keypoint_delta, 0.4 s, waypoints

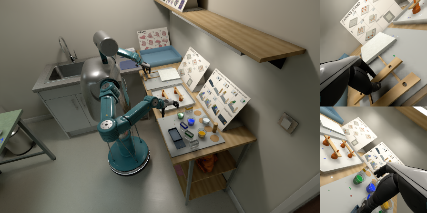R 18 760 808, 17 98 12, 80 -21 57, 96, tips 15 -12 123, 21 106 124, 4 106 125. L -192 879 1546, -1 100 0, -96 -1 -27, 6, tips 15 -33 124, 15 -64 125, 7 -43 65. Base. Camera 1832, -4 66 75, 100 6 0

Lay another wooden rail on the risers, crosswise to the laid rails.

R500500500 L526452455507499505496499495t501485495i502514496m500499497 B500500500
